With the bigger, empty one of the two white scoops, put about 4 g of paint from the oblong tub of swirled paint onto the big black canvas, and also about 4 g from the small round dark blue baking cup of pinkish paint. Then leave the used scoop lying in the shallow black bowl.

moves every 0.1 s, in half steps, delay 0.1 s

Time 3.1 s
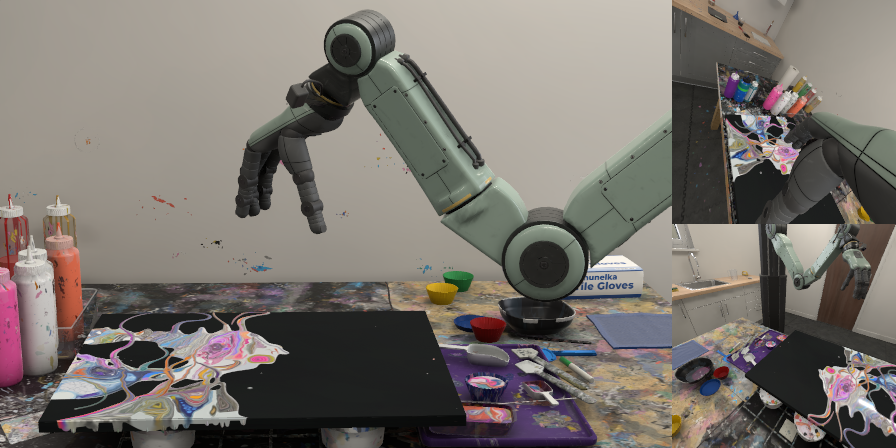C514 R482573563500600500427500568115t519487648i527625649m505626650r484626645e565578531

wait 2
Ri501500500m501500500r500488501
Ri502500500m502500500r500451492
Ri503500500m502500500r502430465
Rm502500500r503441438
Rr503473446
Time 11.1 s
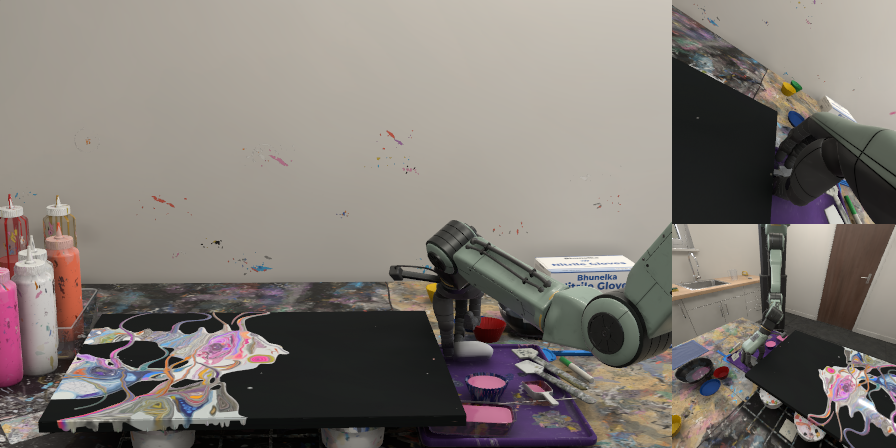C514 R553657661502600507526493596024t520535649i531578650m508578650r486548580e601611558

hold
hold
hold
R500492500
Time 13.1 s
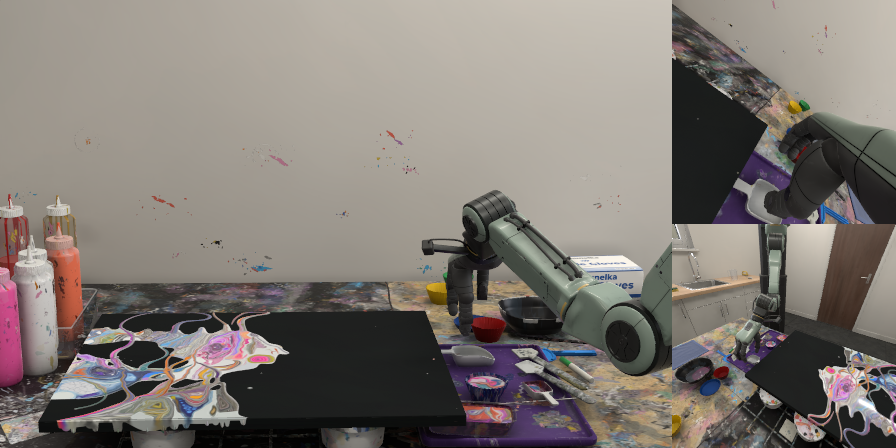C514 R559645660500600508499492600064t519515648i531598650m508598650r486548580e608615556

R517530468500494500500
R516532473500494500500
R511534483498496500500
R502530496
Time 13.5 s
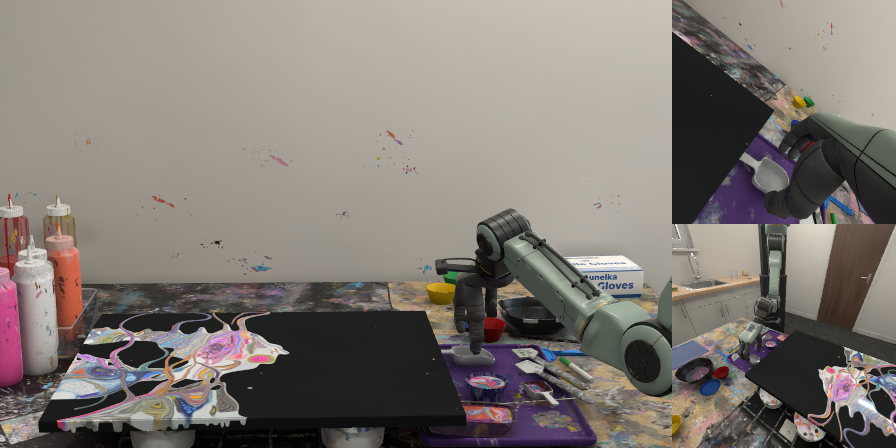C514 R562652654500600507495493600064t519515648i531598650m508598650r486548580e612619550

R500528502
R500526502
R500520502
R500512502
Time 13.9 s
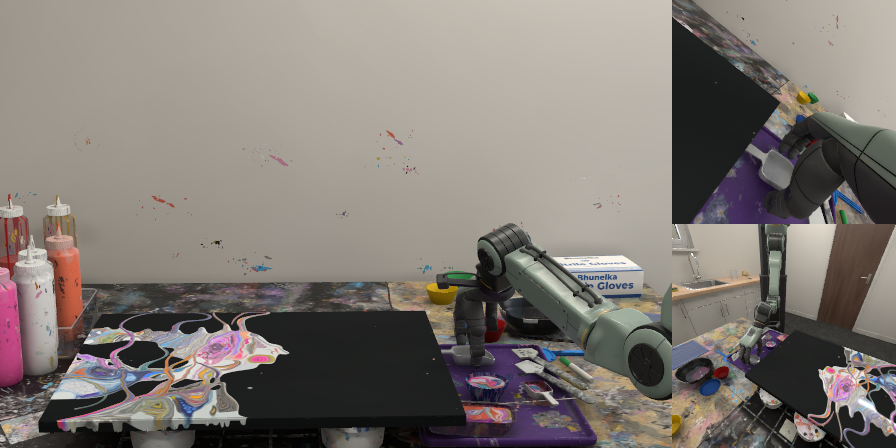C514 R562658655500600507495493600064t519515648i531598650m508598650r486548580e613619549

R500506500
hold
hold
R500500500t500503500i500498500m500498500
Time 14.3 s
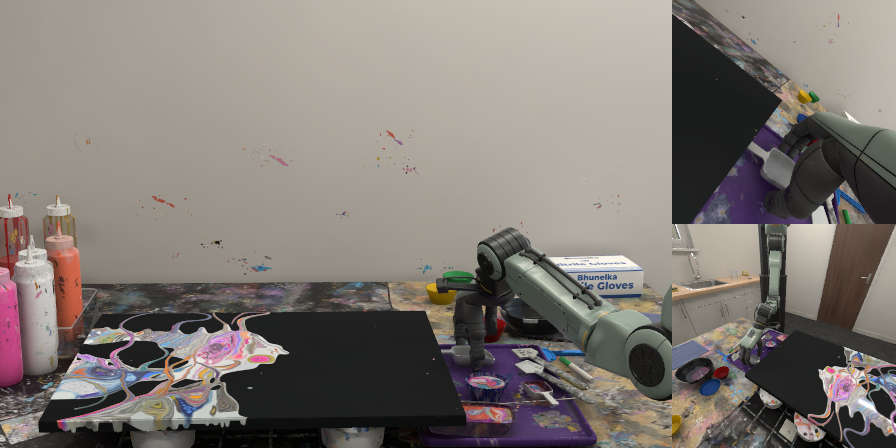C514 R562659655500600507495493600064t519515648i531598650m508598650r486548580e613619549

Rt500507500i500495500m500495500
hold
Ri500495500m500495500
Rt500503500i500495500m500495500
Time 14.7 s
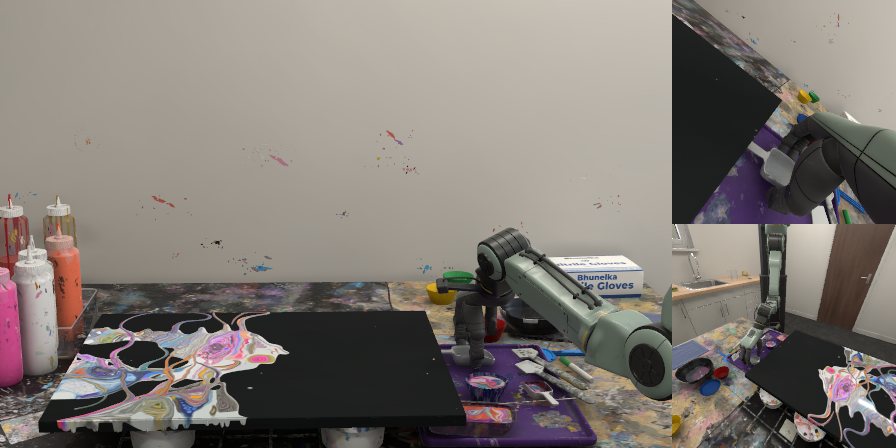C514 R562659655500600507495493600052t519521648i531592650m508592650r486548580e613619549

Rt500503500i500495500m500495500
Rt500503500i500495500m500495500
Rt500503500i500495500m500495500
Rt500499500i499500500m501500500
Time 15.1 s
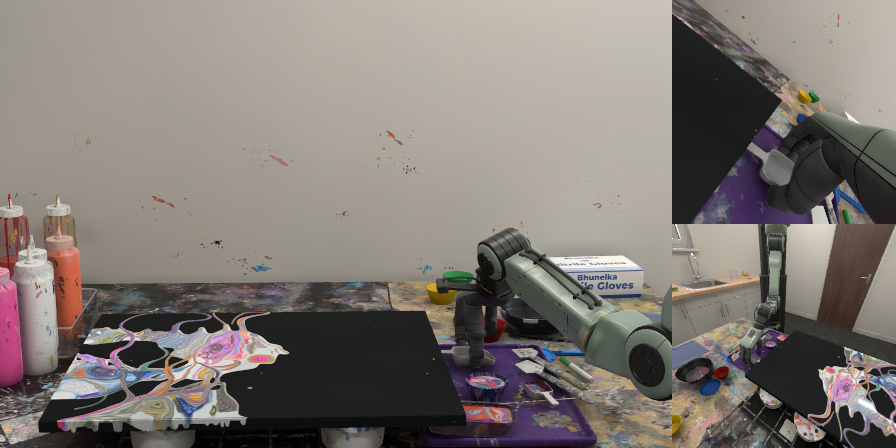C514 R562659655500600507495493600045t519522649i531587650m508587650r486548580e613619549

Rt500504500i500499500m500500499r500500499
Rt500507499m500499499r500500496
hold
Rt501506499i500496499m500496499r500500496
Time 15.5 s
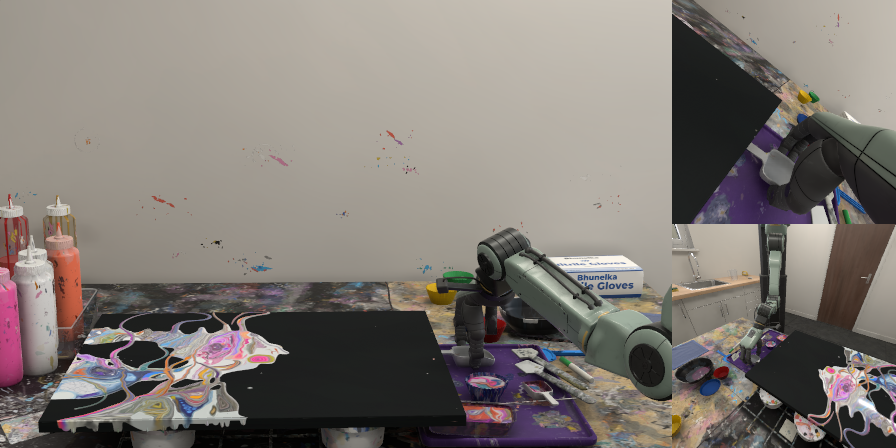C514 R562659655500600507495493600044t519524648i531588650m508588649r487548577e613619549

Rr500500497
Rr500500497
Rm500497500r500501497
R504496500r500501497
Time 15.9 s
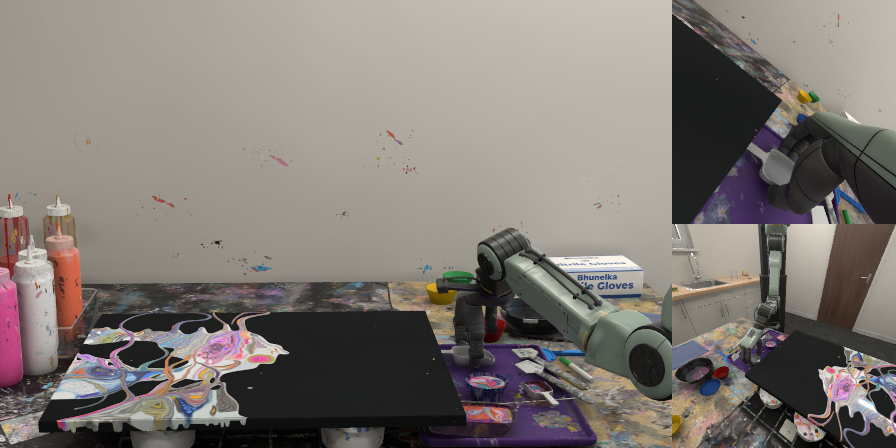C514 R562659655500600507495493600044t520524648i531586650m508587649r486549573e613619549

R508494501
R512494501r500501498
R516494501
R516496501
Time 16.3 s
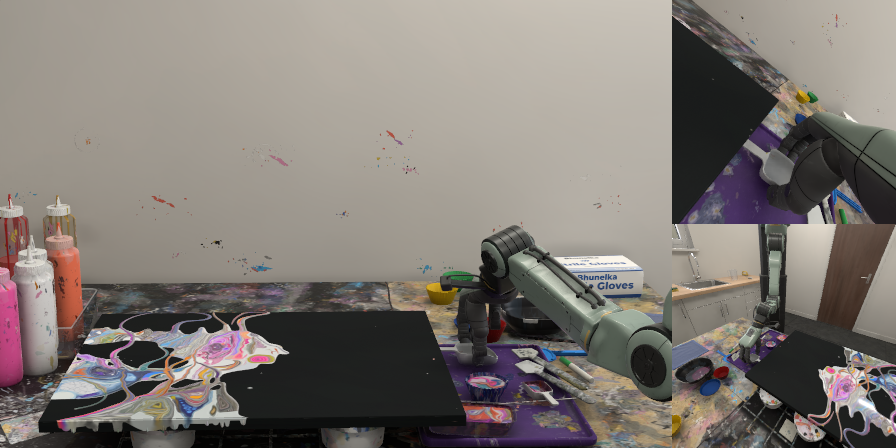C514 R564657655500600507495493600044t520524648i531586650m508587650r486550570e614620549

R512500501
R512504499
R512506499
R510506501
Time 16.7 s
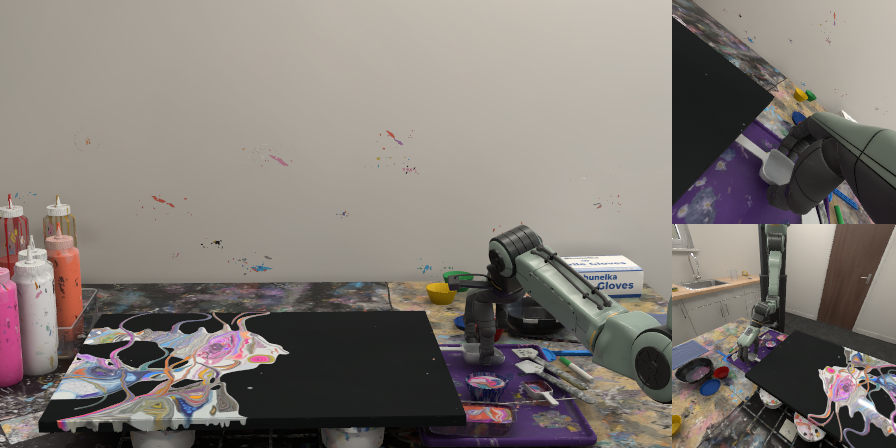C514 R567658655500600507495493600044t520524648i531586650m508587650r486550570e615620548

R506504501t500505500i499498500
Rt500502500i500499500m500499500
Rt500499500i500501500m500501500
hold
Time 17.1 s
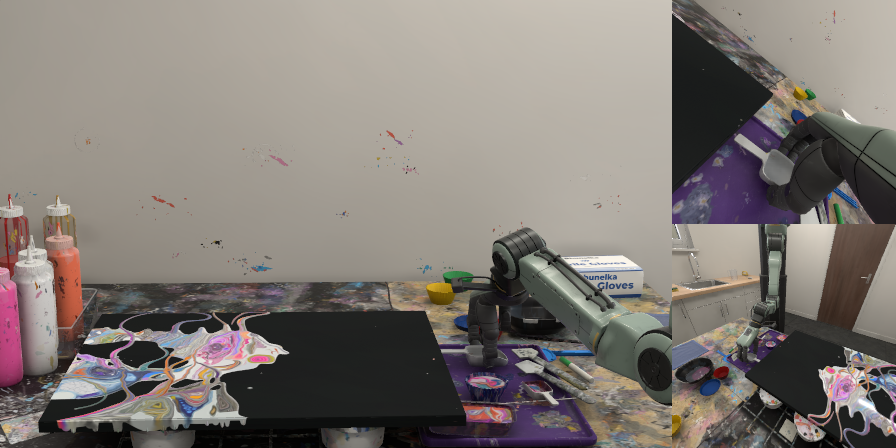C514 R568659655500600507495493600045t520523649i531587650m508587650r486550570e616620548

Rt500499500i500501500m500501500
Rt500499500i500501500m500501500
Rt500497500i500503500m500503500
Rt500494500i500507500m500508500r500499503
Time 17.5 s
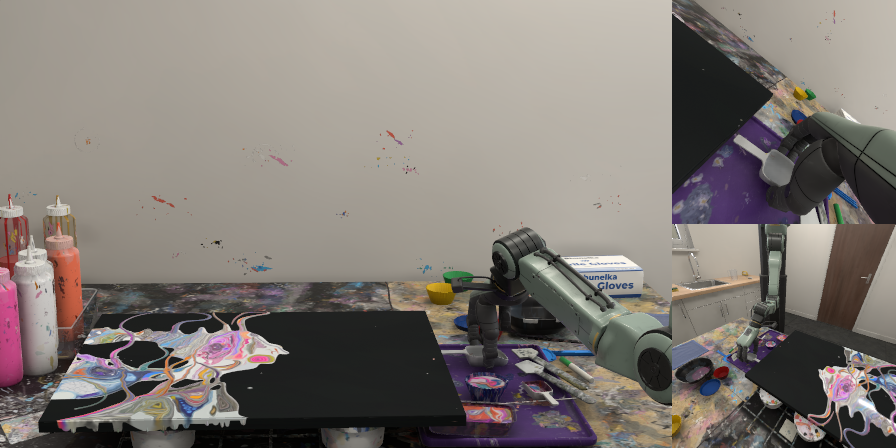C514 R568659655500600507495493600049t520521649i531589650m509589650r486550570e616620548

Rt500495500r500499506
Rr500499507
Ri500502500r500499506
hold
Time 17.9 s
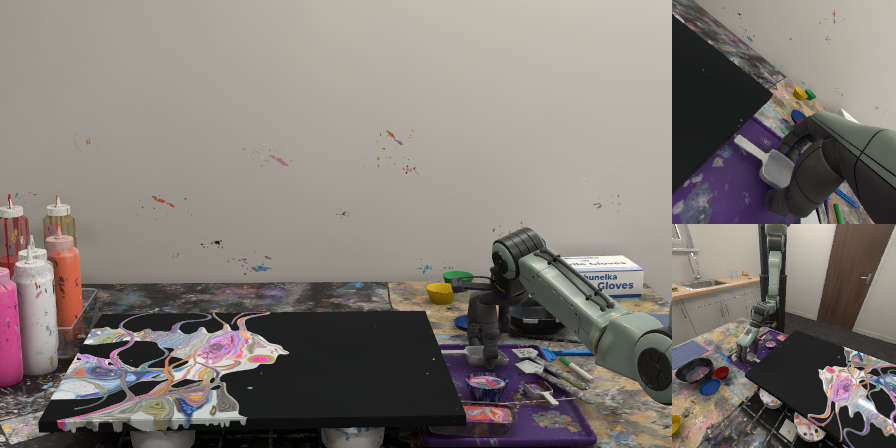C514 R568659655500600507495493600060t519516649i531595650m509596650r487549577e616620548

R502498500r500500502
R502492500
R500484498t500503500i500498500m500498500r500500501
R500476498t500506500i500495500m500495500
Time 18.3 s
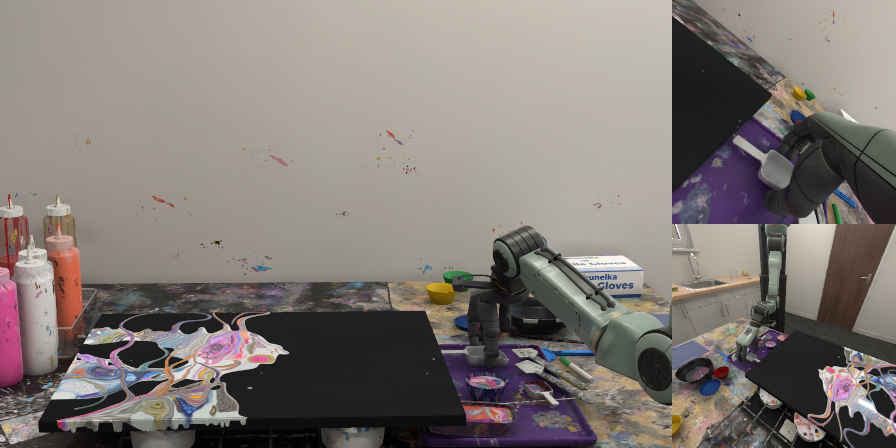C514 R568657655500600507495493600060t519516649i531595650m509596650r487549579e616620548

R498470498t500509500i500492500m500491500
R494466501t500511500i500490500m500490500
R486466501t500511500i500489500m500489500
R474464506t500510500i500493500m500495500
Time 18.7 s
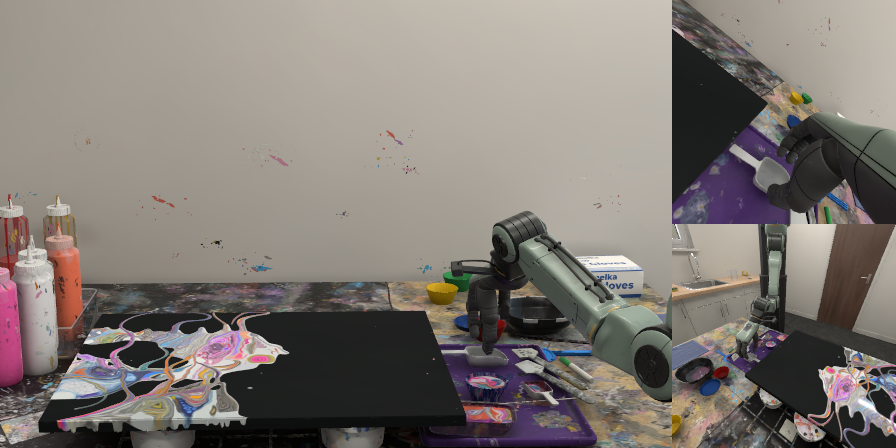C514 R567650655500600507495493600036t520528649i531584650m509584650r487548580e614619550

R465464509t500503500i500495500m500495500
R465468509t500503500i500497500m500496500
R473476508t500502499i499498500m500497499r500500499
R484486505t500501500i500499500m500499500r500501500
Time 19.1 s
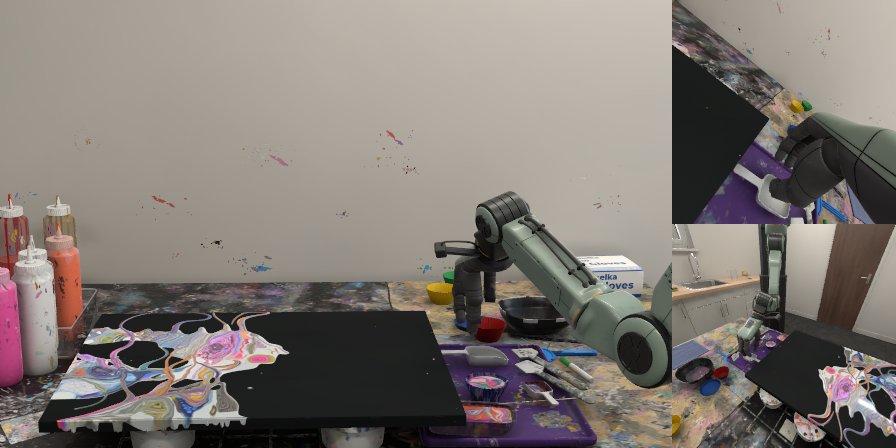C514 R560643657500600507495493600026t520534649i531578650m508578650r487548580e609616554

Rt500501500m500499500r500501500
Rt500504499i500498499m500497499r500500498
Rt500501500i500499500m500499500r500499500
hold
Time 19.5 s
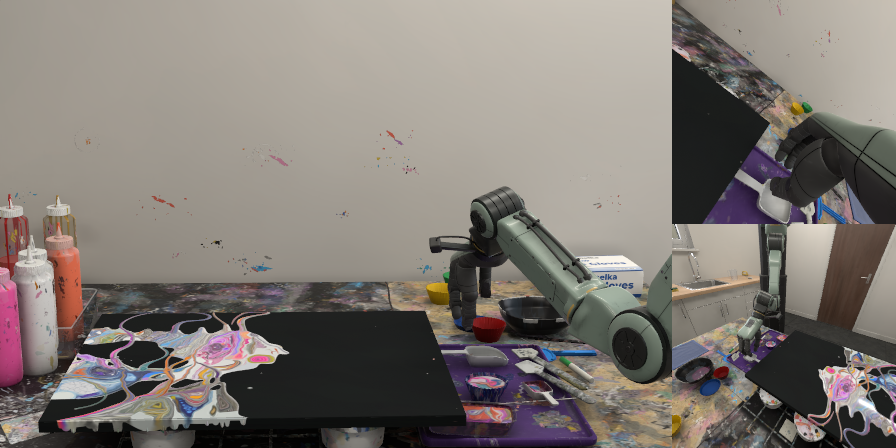C514 R559642657500600507495493600021t520536648i531577649m508576649r487549578e609616555

hold
R490514495
R477530488
R471540485
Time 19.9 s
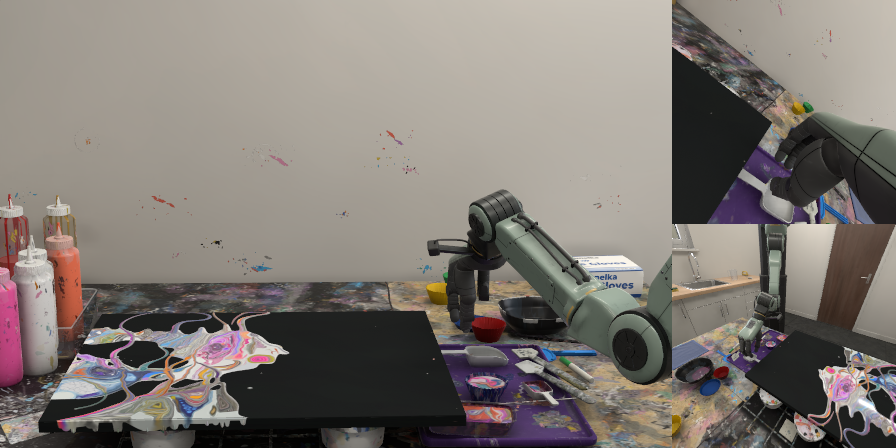C514 R557646656500600507495493600023t520535649i531577650m509577650r487548579e608616554

R471542485
R479538490
R490530495
R496522496
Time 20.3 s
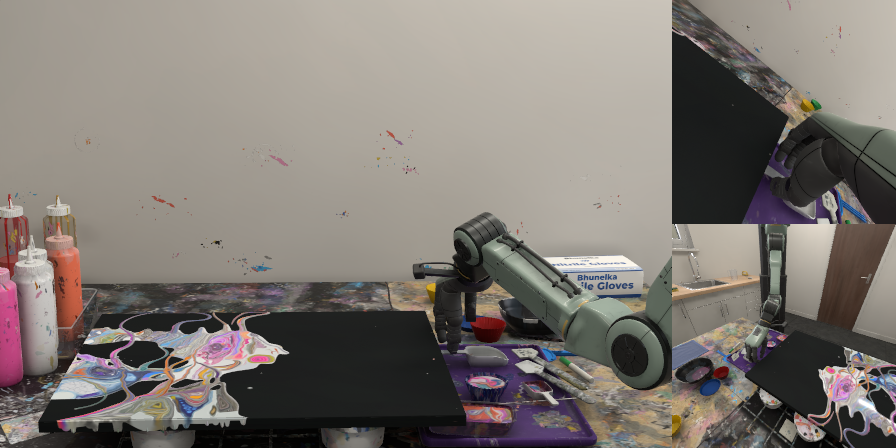C514 R552654654500600507495493600023t520535649i531577650m509577650r487548579e607617552

R500518498
R500514500
R500510500
hold
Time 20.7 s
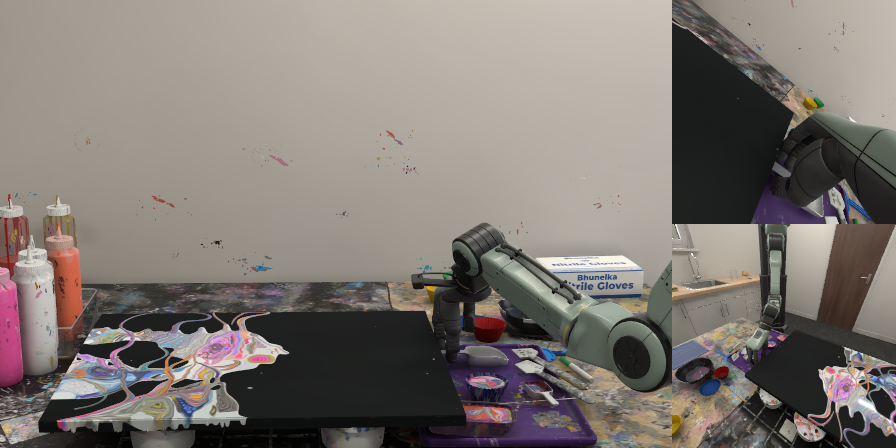C514 R552657654500600507495493600023t520535649i531577650m509577650r487548579e608617551

hold
hold
Rt500503500i500497500m500497500
Rt500504500i500495500m500495500
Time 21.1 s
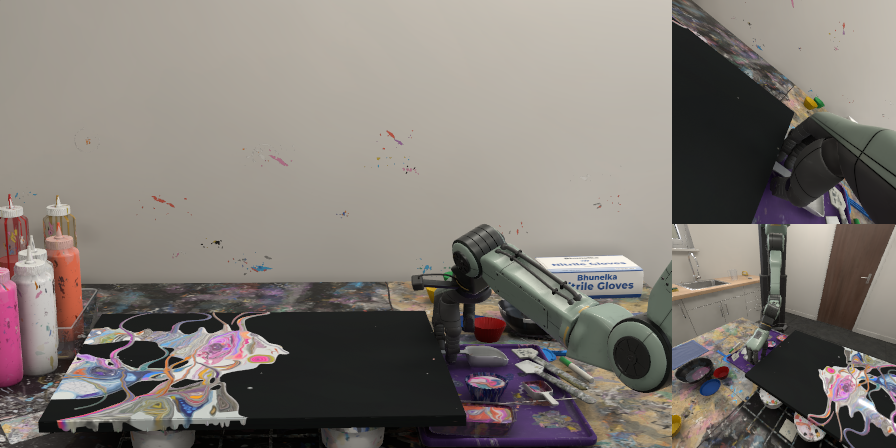C514 R552657654500600507495493600022t520536649i531577650m509577650r487548579e608617551

Rt500504500i500495500m500495500
Rt500504500i500495500m500495500
Rt500504500i500495500m500495500
Rt500501500i500495500m500495500
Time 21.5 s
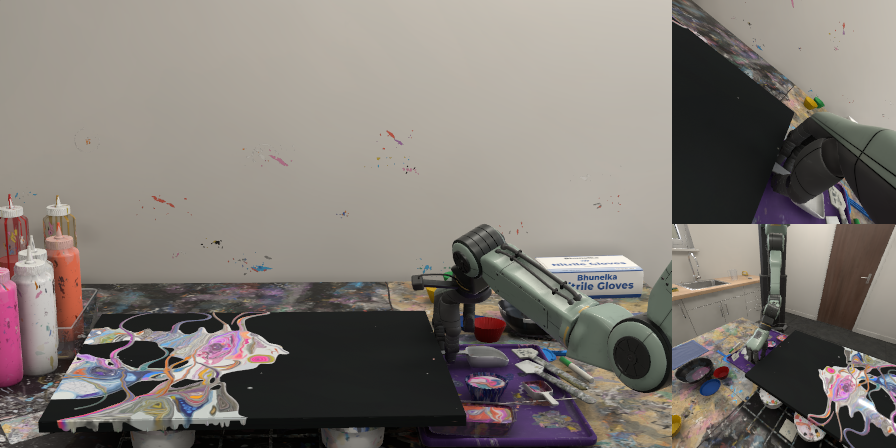C514 R552657654500600507495493600012t520539649i531571650m509571650r487548579e608617551

Rt500502499i499499499m500499499
Rt500507498i499499499m499498498r500501499
Rt501511497i499498499m499497498r500500496
hold
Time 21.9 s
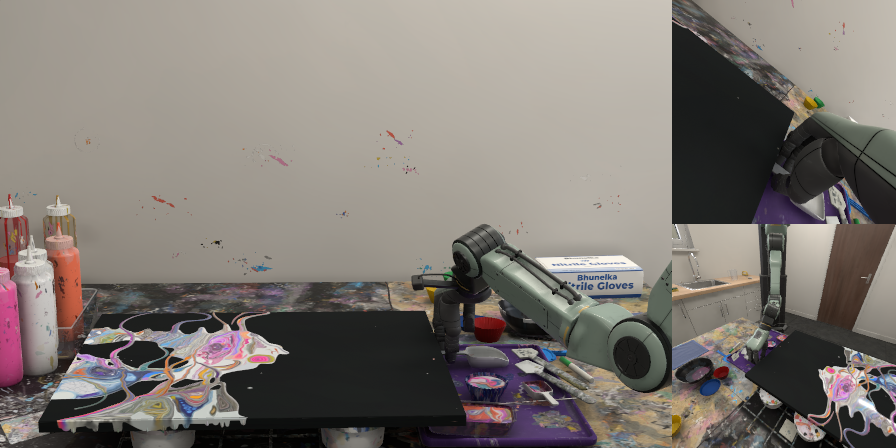C514 R552657654500600507495493600011t520540649i531570650m508570650r487549578e608617551

Ri499495499r500500496
Rm500496498r500500497
Rr500500497
Rr500501497
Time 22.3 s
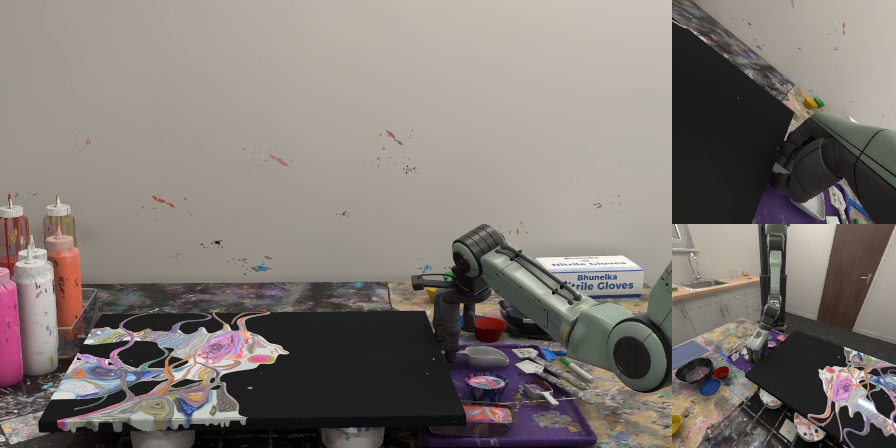C514 R552657654500600507495493600010t520541648i530570650m508570650r487548573e608617551

hold
R502494500t500508498r500501497
R504482502
R506470499500500502500r500501497
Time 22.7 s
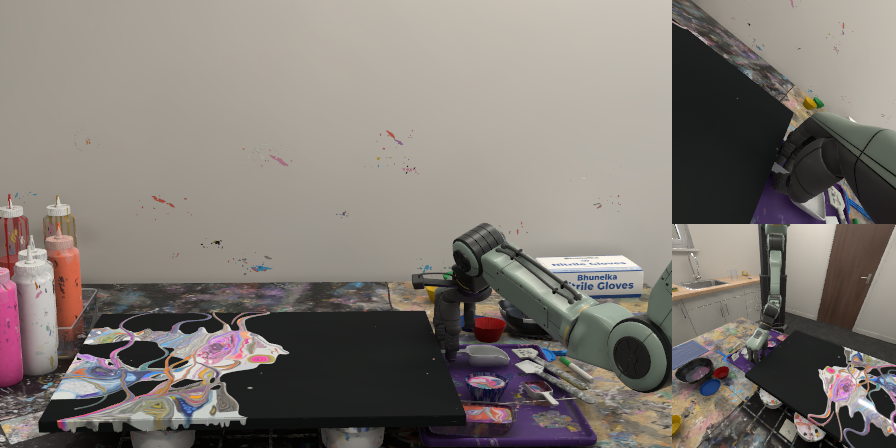C514 R552655654500600507495493600010t519540649i530570650m508570650r487550570e608617551

R507456493501498506500
R508444481499492510500
R511430463497484516500r500501499
R512432449498476520500
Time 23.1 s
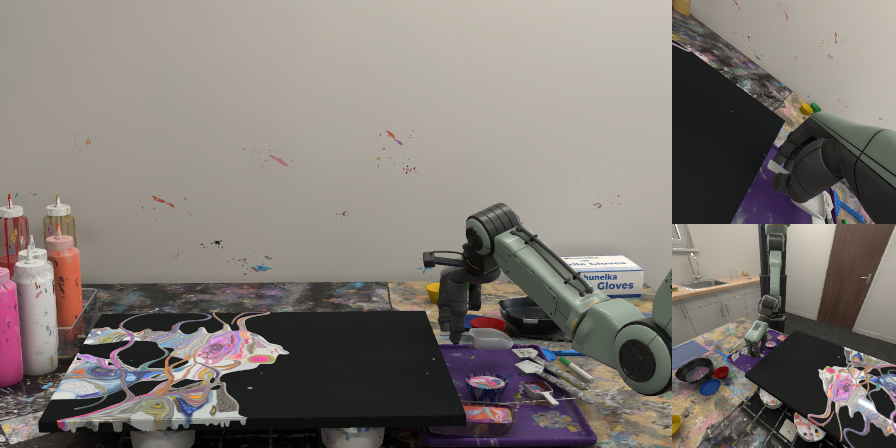C514 R553643649491599507489493599010t519540649i530570650m508570650r486551568e611619549

R511450441496472520500
R509466437494472521500
R506478435492472521500
R504484433492470519500
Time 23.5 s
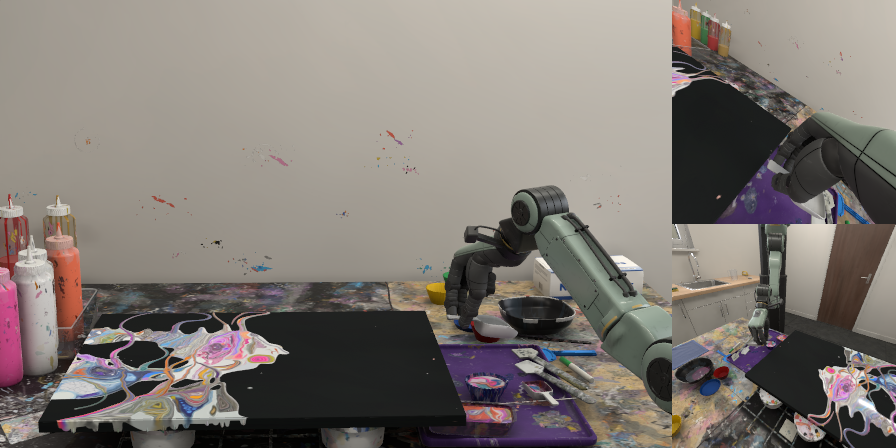C514 R555634635475597500470492595010t519540649i530570650m508570649r486551567e619623542

R502486434491468517500
R500486434491468517500
R500486434489470515500
R502488434489470515500
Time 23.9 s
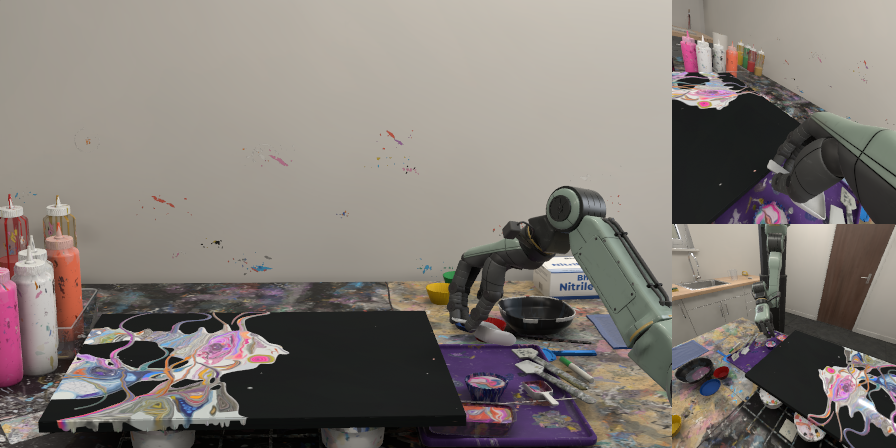C514 R555631620465593487450493586010t519540649i530570650m508570649r486551567e625625536

R500490436487468515500
R501488438487468513500
R501490438487468511500
R501492440487468511500
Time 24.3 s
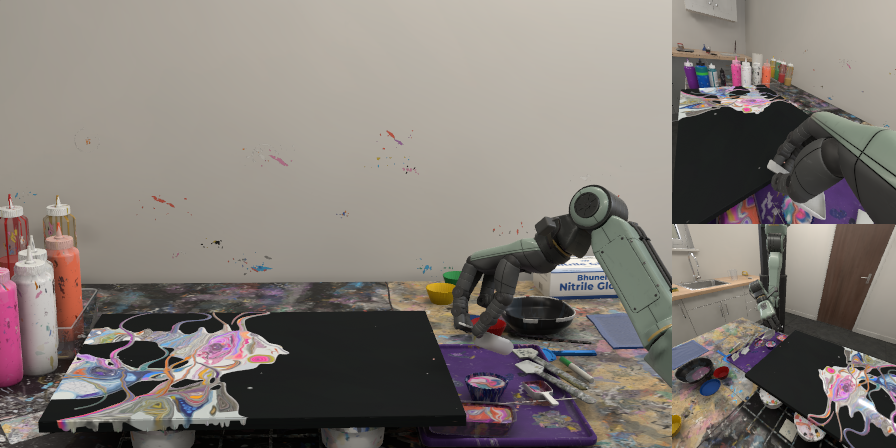C514 R555628605461588471431493573010t519540649i530570650m508570649r486551567e627626534

R499490440485468511500
R499492440485468509500
R499494442485468509500
R499502442485470507500
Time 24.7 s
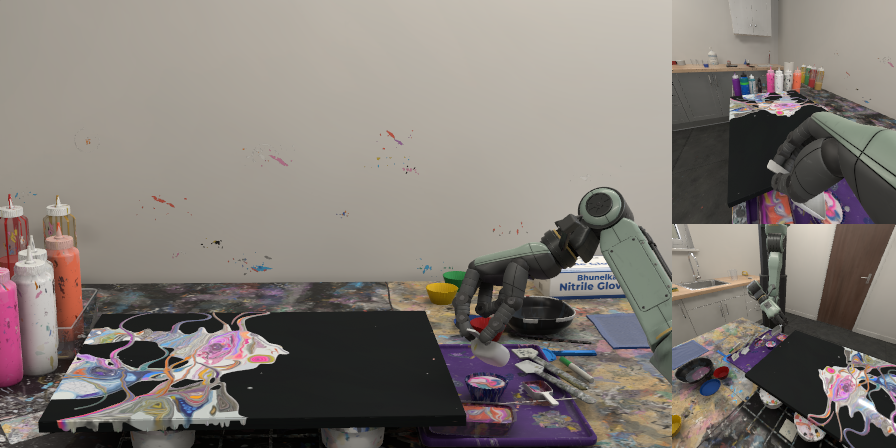C514 R555626591464581454417494555010t519540649i530570650m508570649r486551567e628626534

R497514444486474505500
R498522452488478505500
R499524464490482505500
R498518478494490503500
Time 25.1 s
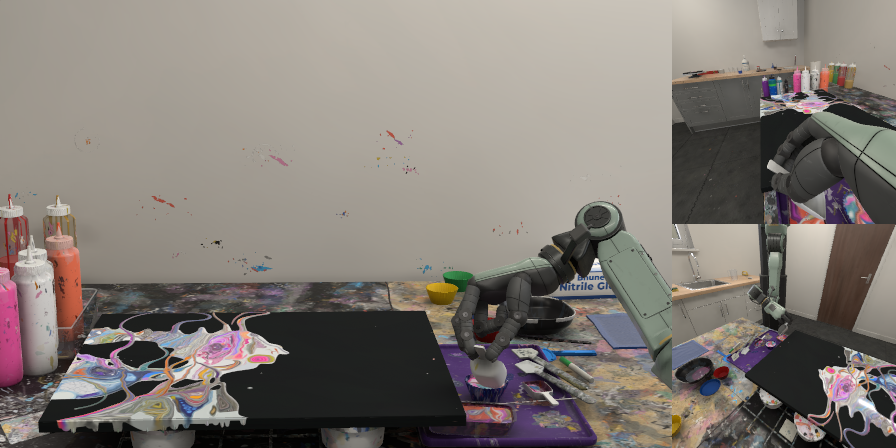C514 R555630580469575442409494540010t519540649i530570650m508570649r486551567e629627531

R499508490498496500500
hold
hold
hold
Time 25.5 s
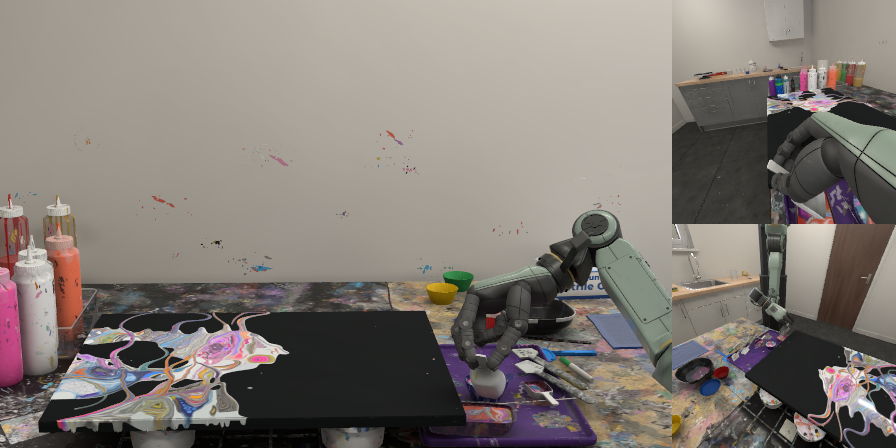C514 R555631579470575441408494539010t519540649i530570650m508570649r486551567e629627531

hold
R500510502498498496500
R498520502495494494500
R500528502496496496500
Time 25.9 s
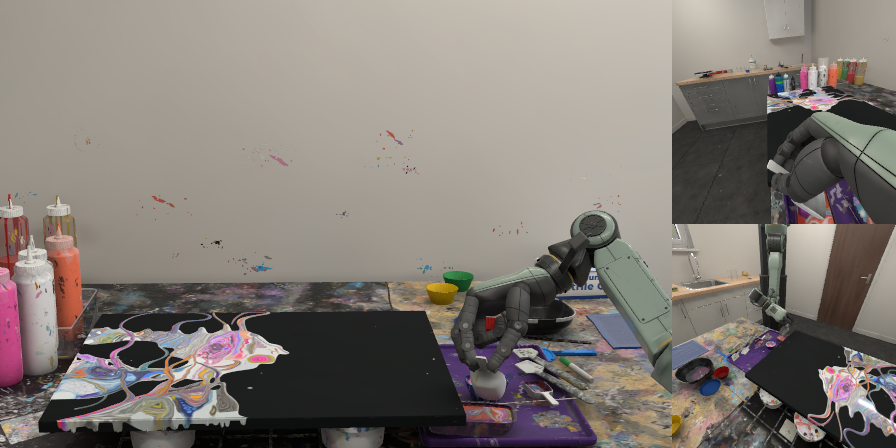C514 R555633579473574439407497537010t519540649i530570650m508570649r486551567e628626532

R502534502
R504534502498502500500i500496498m500497499
R504530500
R502520500
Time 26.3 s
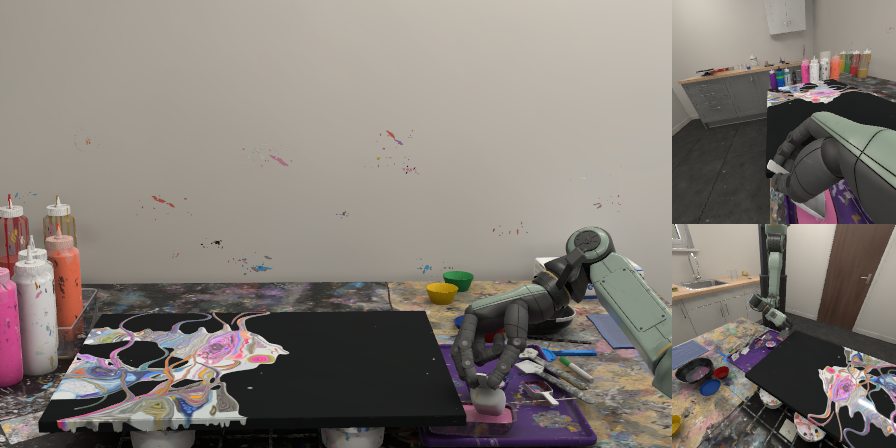C514 R555640579474573437407498537010t519540649i531569650m508570650r486551567e629627530

R500510502500500502500
hold
hold
hold
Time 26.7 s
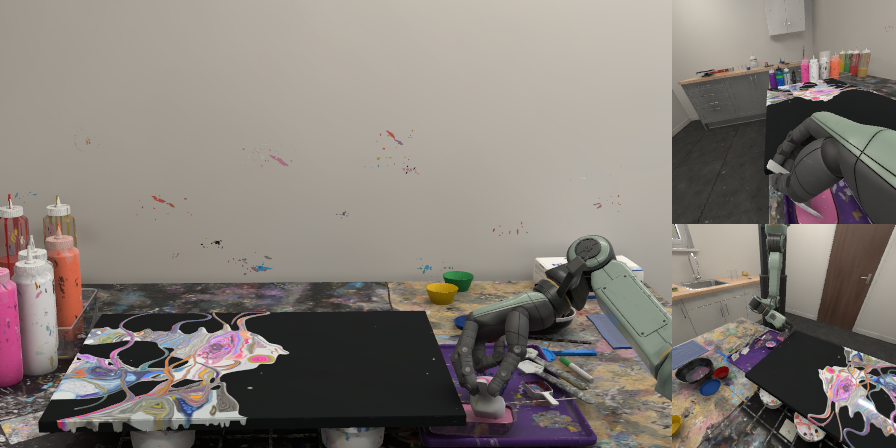C514 R555641579473573437407497537010t519540649i531570650m508570650r486551567e629627530

hold
hold
R500500496504500498500
R497502490515500493500
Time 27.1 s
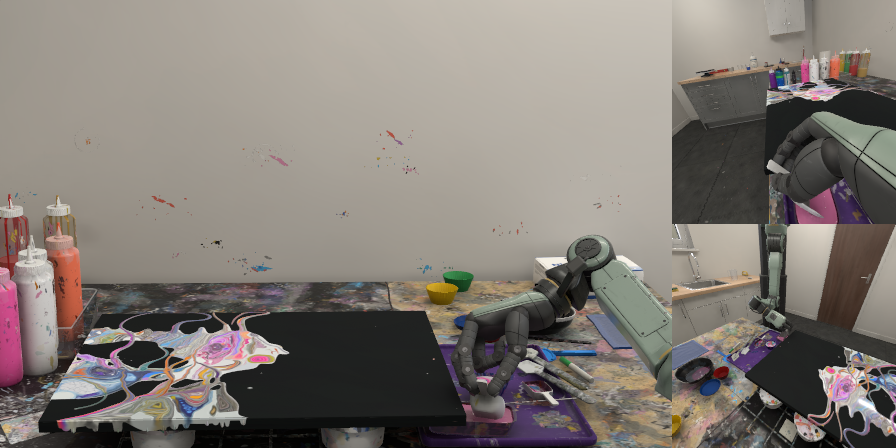C514 R555641579473574438407498537010t519540649i531570650m508570650r486551567e629627530

R495504484525500490500
R494502482525500492500
R495496486521500492500
R497490492516500495500
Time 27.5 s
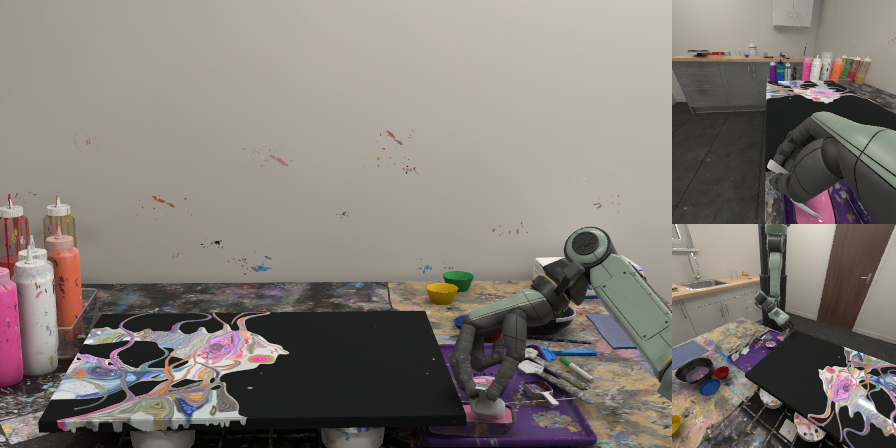C514 R555642576479585452407498537010t519540649i531570650m508570650r486551567e630628524

R498486496508500497500
R498486498504500500500
R500490500
hold
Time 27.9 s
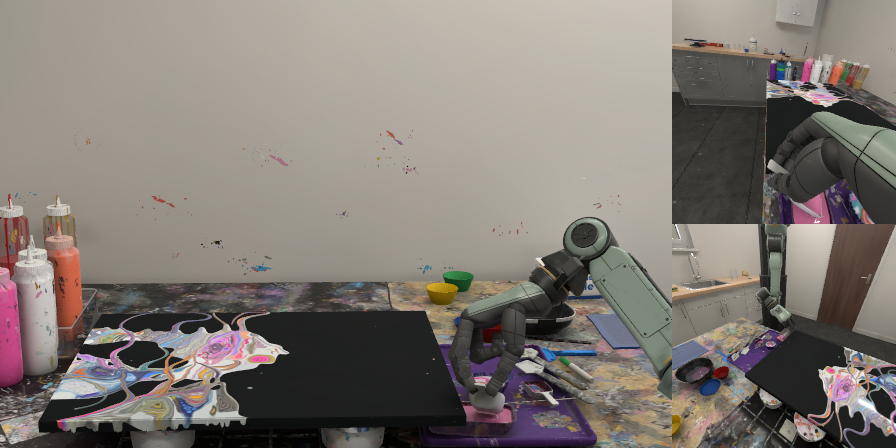C514 R554640576480588457407497537010t519540649i531569649m508570650r486551567e630628524

R500498500
hold
R500496500
R500494496504500498500
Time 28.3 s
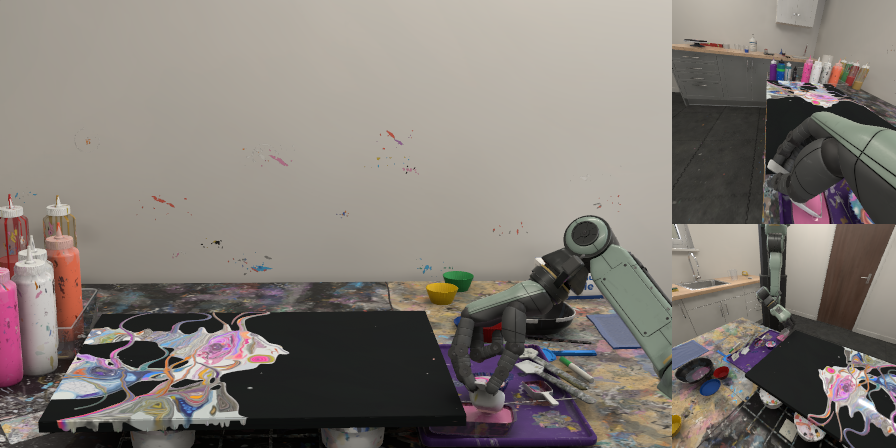C514 R554639576480588456407497537010t519540649i531569649m508570650r486551567e630628524

R497490492510500495500
R492486483519500492500
R490480475525500490500
R486474473523500492500
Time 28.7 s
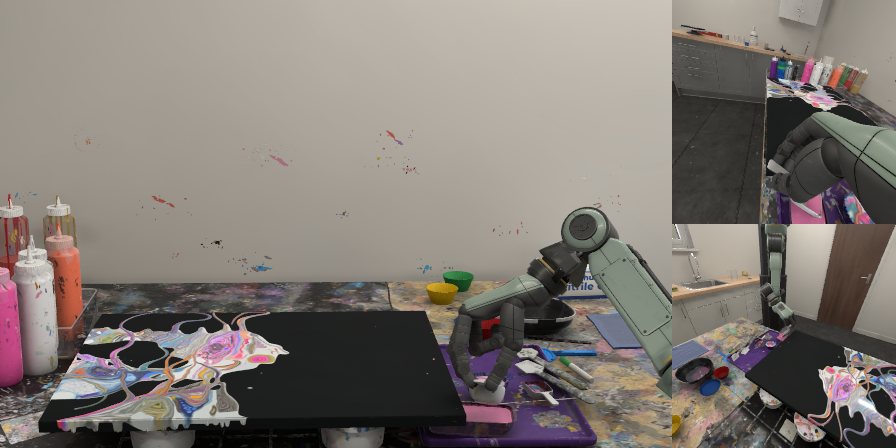C514 R553636573485594468407497536010t519540649i531569649m508570650r486551567e631628521

R480472478520500494500
R477480484512500497500t502509498
R471488486
R461492489
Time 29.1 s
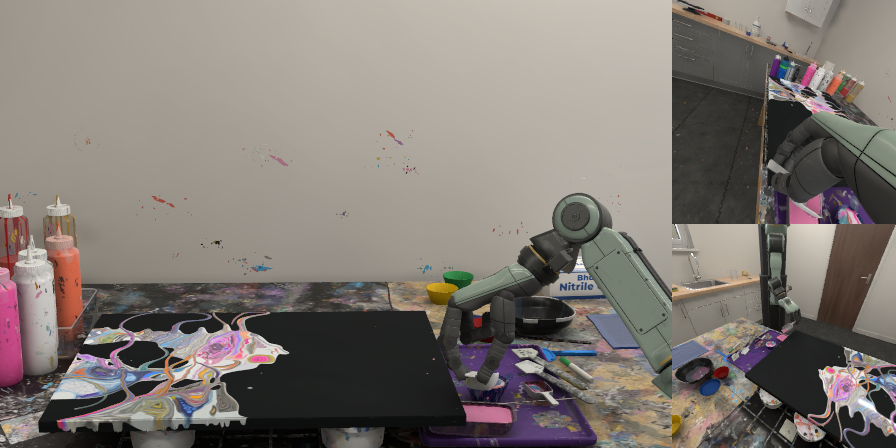C514 R548632569488597478407496536010t520541649i531570650m508570650r486551567e629628521

R451496494496500500500
R442496497494500503500
R438494499492500505500
R440492501490500505500
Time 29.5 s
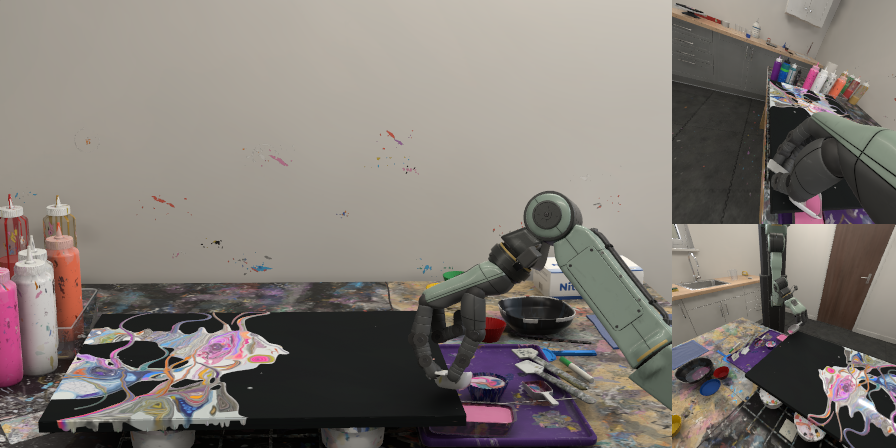C514 R536631568487596474407497536010t520541649i531570650m508570650r486551567e623627526

R442490503490500505500
R450490504488500505500
R462490507486500505500
R477486512483500508500
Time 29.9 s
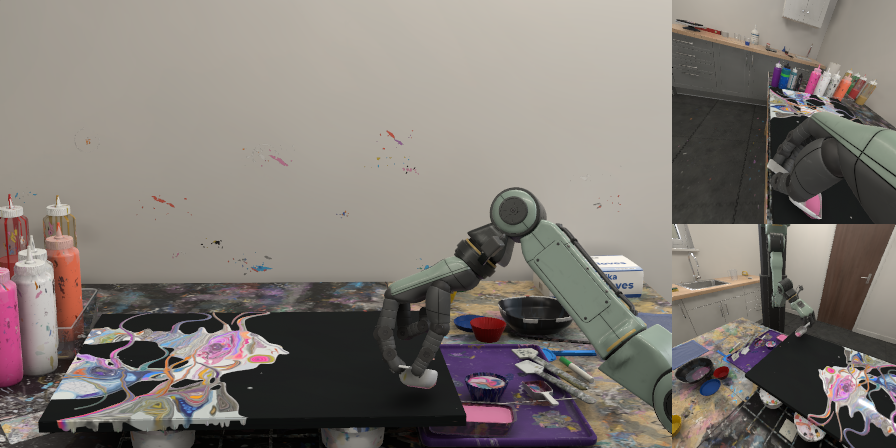C514 R525629569484592465407497536010t520541649i531570650m508570650r486551567e616625532

R487484517477500510500
R496484522471500513500
R500486524467502513500
R502486528467502513500
